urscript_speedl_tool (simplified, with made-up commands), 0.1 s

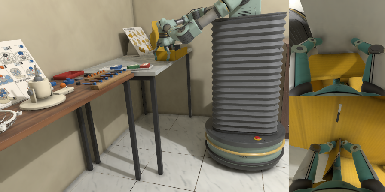R 202 253 1916, 5 100 7, -69 9 -72, 0, tips 0 -9 145, 6 3 144, -3 3 144. L 115 242 1671, -7 100 3, -99 -6 -8, 81, tips 0 50 147, 43 -25 147, -39 -24 147. Base. Camera 1029, -3 30 95, 100 10 0

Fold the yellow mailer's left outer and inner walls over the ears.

right: speedl(in_tool([0.000, 0.000, 0.000, 0.00, 0.00, 0.00]), a=5)
right: rq_move(189)
right: set_thumb([0.000, 0.000, 0.000])
right: set_index([0.000, 0.000, 0.000])
right: set_middle([0.000, 0.000, 0.000])
left: speedl(in_tool([-0.012, 0.010, -0.187, 0.00, 0.00, 0.00]), a=5)
left: rq_move(142)
left: set_thumb([0.000, 0.000, 0.000])
left: set_index([0.000, 0.000, 0.000])
left: set_middle([0.000, 0.000, 0.000])
set_base([0.000, 0.000, 0.00])
